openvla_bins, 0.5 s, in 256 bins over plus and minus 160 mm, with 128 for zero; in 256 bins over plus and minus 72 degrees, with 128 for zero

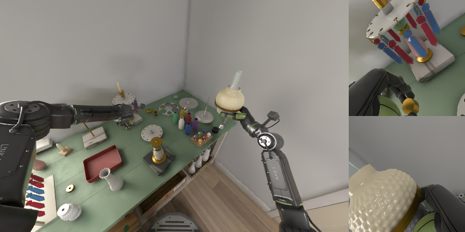R 259 -35 586, -82 -31 49, 57 -56 60, 72, tips 16 5 124, 23 91 125, 5 93 125, -10 43 56, -22 41 51. L -293 70 741, 0 73 68, 70 48 -52, 21, tips 14 -29 124, 25 -65 125, 7 -65 125, -10 -43 56, -22 -42 51. Base. Head 1 43. Camera 667, 0 -73 -68

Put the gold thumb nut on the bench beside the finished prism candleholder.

127 128 128 128 128 128 150 128 128 128 128 128 128 128 128 128 128 128 128 128 128 128 89 172 162 128 134 133 14 129 127 128 128 128 128 128 128 128 128 128 128 128 128 128 128 128 128 128 128
